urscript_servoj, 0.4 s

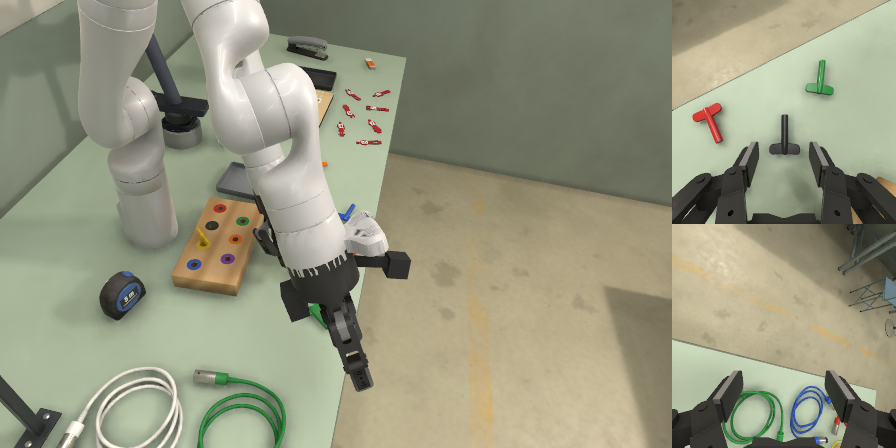R joints -23 19 20 114 -27 17 82, 480 -659 211, 42 -32 -85, 21 -88 44, 85. L joints 73 62 0 57 27 42 124, 362 -368 54, 38 -26 -89, -56 -83 0, 56. Camera 442 -947 717, -2 71 -71, 99 11 9
servoj([-0.4006, 0.3370, 0.3503, 1.9877, -0.4731, 0.3033, 1.4254]) # right
rq_move(0) # right
servoj([1.2768, 1.0835, -0.0075, 1.0032, 0.4676, 0.7263, 2.1580]) # left
rq_move(88) # left

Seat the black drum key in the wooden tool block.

servoj([1.2815, 1.1181, 0.0037, 1.0139, 0.4812, 0.6774, 2.1311]) # left
